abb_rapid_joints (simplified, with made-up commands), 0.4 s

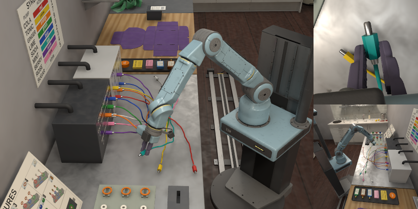R joints 21 38 16 98 -25 24 2, 664 -98 87, 42 -2 -91, -4 -100 0, 16. Torso joints 516. Base. Camera 1356 788 1128, -53 -62 -58, -74 67 -3
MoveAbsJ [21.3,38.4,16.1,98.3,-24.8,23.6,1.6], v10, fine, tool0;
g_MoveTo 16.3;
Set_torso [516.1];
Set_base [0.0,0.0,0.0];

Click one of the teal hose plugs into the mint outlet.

MoveAbsJ [16.0,40.1,5.1,93.8,-22.6,25.5,13.8], v150, fine, tool0;
g_MoveTo 0.1;
Set_base [-0.1,-0.1,0.0];
